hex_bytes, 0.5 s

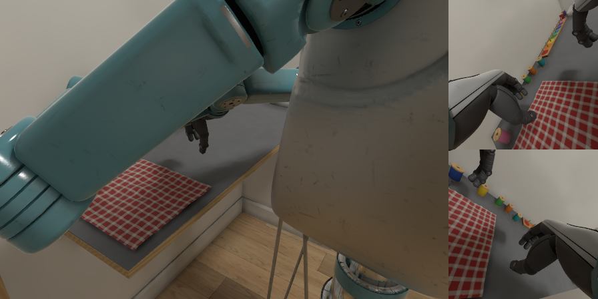R -54 361 716, 0 98 18, -48 -16 86, 40, tips 16 19 124, 21 74 126, 4 74 125. L -237 360 654, -1 98 18, 34 17 -92, 40, tips 15 -19 124, 21 -74 125, 4 -75 125. Base. Camera 461, 1 47 88, 100 -3 0

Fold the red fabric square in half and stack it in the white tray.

9F08748958AC8B1543947800800800800800800800800800649A9981C733764468956800800800800800800800800800800800800
